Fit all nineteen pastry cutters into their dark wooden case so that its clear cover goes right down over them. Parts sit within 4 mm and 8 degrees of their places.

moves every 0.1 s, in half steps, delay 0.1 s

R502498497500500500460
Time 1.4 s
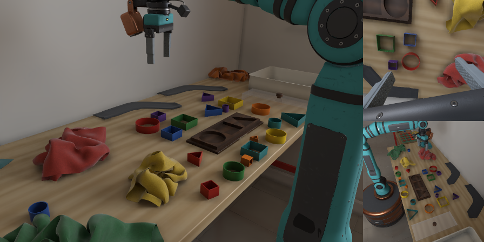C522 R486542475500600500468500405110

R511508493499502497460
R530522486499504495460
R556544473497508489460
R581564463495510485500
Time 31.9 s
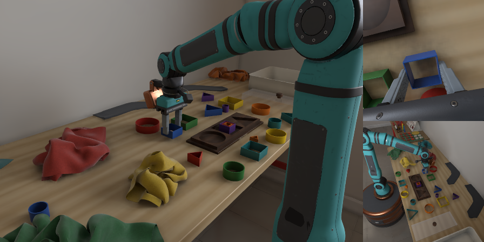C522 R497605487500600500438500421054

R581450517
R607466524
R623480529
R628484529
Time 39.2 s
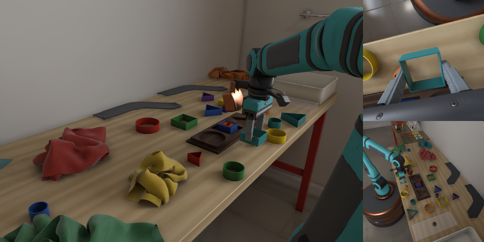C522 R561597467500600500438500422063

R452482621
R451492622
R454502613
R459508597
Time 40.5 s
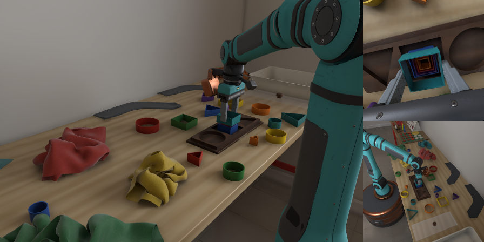C522 R547598500500600500438500422063

R499538497
R499542497
R502536497
R502524497
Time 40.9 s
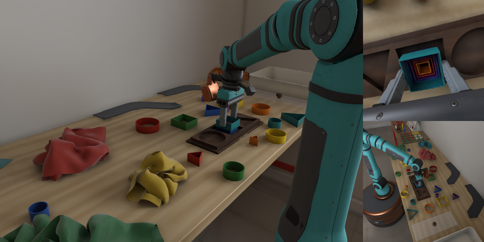C522 R547605499500600500438500422063

R501512498
hold
hold
R501498498500500500510
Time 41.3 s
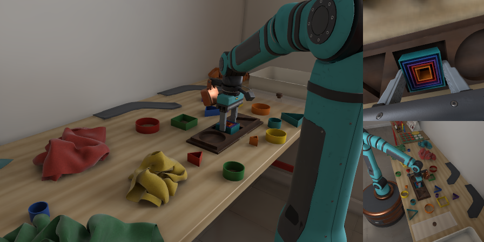C522 R547608499500600500438500422063

hold
hold
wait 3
R501492498
R501472498
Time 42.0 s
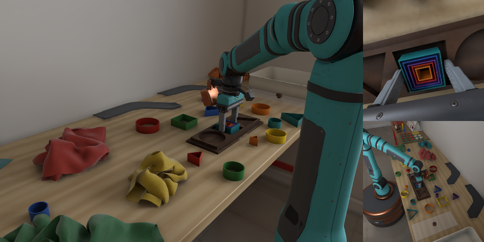C522 R547608499500600500438500422073

R497452498
R478448505
R454458514
R419470528
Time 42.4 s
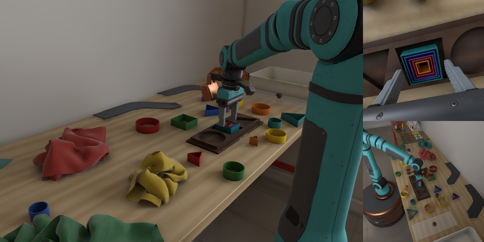C522 R545601500500600500438500422073

R395478537500498500513
R379486541
R376496541
R385506538
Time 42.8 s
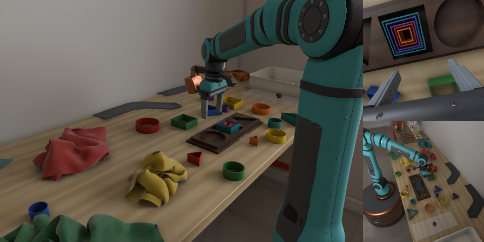C522 R526597507501600500439500421086

R400512533
R426516525
R448516515
R471510508
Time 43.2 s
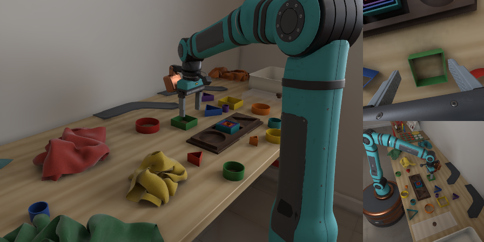C522 R510600513501600500439500421086

hold
hold
hold
hold
hold
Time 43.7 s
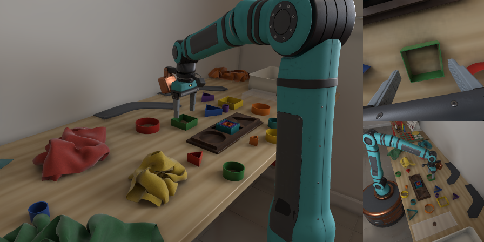C522 R507601513500600500439500421086

R502498497
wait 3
R501510498
R501522498500502500497
R501530498
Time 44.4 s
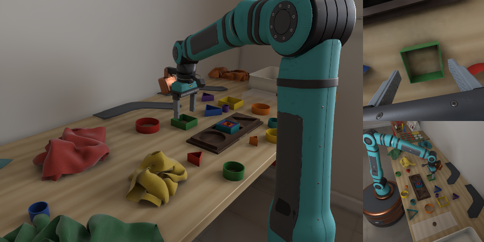C522 R507603513500600500439500421083

R501530498502502501497
R502524497
R502518497500500500497
R501510498
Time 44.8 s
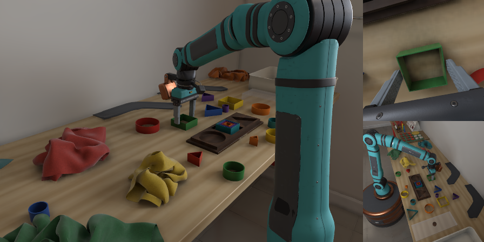C522 R507608513500600500438500422077

R501506498500500500497
hold
R501500498502500501497
R501498498
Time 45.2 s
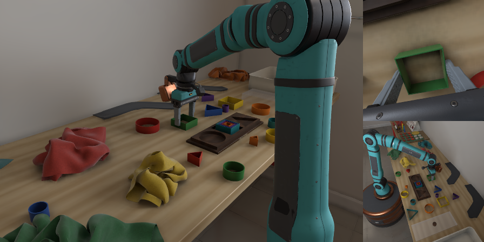C522 R507609513500600500438500422073

R501496498500500500500
R501482498
R505466496
R522454490
R548452480
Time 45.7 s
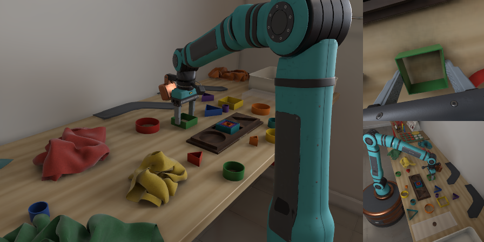C522 R508606513500600500438500422073

R582452470
R606454461
R622464458
R624478454
